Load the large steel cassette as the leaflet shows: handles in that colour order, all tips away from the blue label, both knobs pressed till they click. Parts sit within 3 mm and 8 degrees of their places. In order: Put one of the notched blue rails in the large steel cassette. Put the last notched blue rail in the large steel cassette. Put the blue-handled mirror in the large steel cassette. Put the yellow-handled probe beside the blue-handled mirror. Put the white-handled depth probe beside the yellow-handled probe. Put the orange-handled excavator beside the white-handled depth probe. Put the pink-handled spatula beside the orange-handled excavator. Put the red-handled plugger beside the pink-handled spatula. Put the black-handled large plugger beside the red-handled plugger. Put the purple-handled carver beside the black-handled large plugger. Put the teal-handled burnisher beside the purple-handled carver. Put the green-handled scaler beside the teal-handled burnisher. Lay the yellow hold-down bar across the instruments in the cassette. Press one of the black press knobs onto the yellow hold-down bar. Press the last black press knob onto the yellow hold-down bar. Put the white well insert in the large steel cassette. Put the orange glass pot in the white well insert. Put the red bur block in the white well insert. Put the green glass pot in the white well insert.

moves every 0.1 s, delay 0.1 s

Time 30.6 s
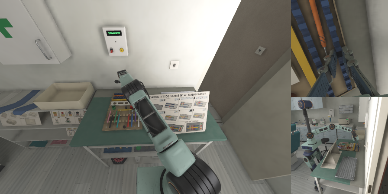C544 R455662436498594535497465594015e486571333

hold
R501494501
R502485500
R509475500
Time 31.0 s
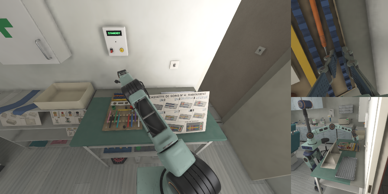C544 R455660436498594535497465594014e486569332

R520472497499500500500
R537474496498500500500
R549481495496500500500
R557488494495500500500
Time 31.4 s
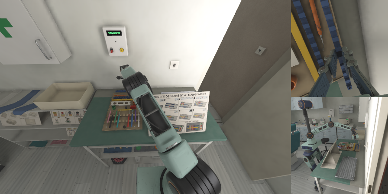C544 R467650435498594534497466594014e493555331

R559494494495500499500
R560498493495500499500
R561499493494500499500e527490505
R561500494493500500500e527495506
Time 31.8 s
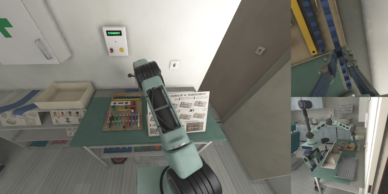C544 R492647432498596527497473596014e505547332

R559500494493500500500e529498508
R560500494494500499500
R561499494494500499500
R560499494493500499500
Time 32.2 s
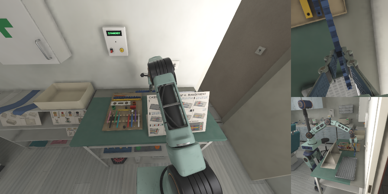C544 R518647430499598518496482598014e518547335

R560500494493500499500
R559501494494500500500
R560501494495501500500
R559501494495501499500
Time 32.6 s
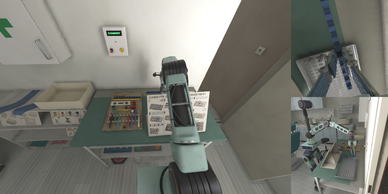C544 R541647427499600509496491600014e529550338

R558503494495500499500
R556506495496500499500
R550510495497500500500
R540514496
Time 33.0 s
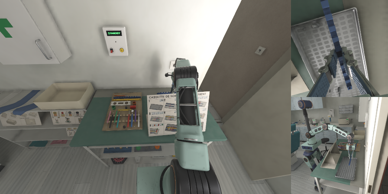C544 R569649424500600501497499600014e546561341

R528517498499500499500
R515518499
R504516500
R500508500
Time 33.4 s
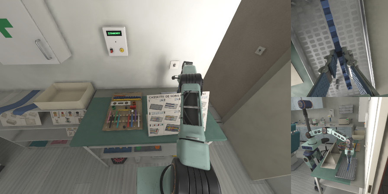C544 R579657423500600500496500600014e551567342

hold
hold
hold
R501500500505500501500e495483495
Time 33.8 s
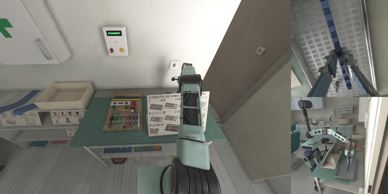C544 R579658423500600500496500600014e550567342

R501500499510500501500
R501497499511500501500
R500497499510500501500
R500499500506500501500
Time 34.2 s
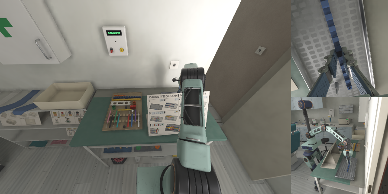C544 R580657423499599513497487599014e549554338

hold
hold
hold
R500500500
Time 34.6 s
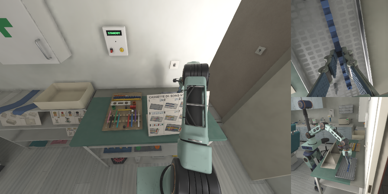C544 R580657423499599516497483599014e549552337

R500502500499500500500
R500505500498500500500
R500506500498500500500
R500506500
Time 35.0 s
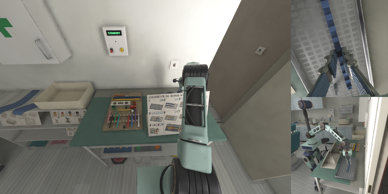C544 R579658423498599515497485599014e549555338

R500505500
R500505500
R500506500
R500506500
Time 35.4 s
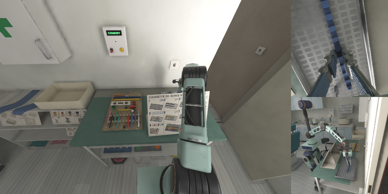C544 R579661423499599514497486599014e549556339

R500505500
hold
hold
R500502500500500500510
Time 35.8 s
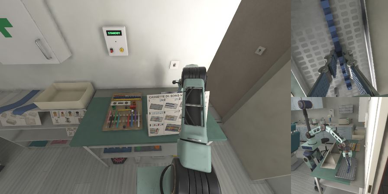C544 R580662423499599514497486599014e550557339

R500502500500500500509
hold
hold
hold
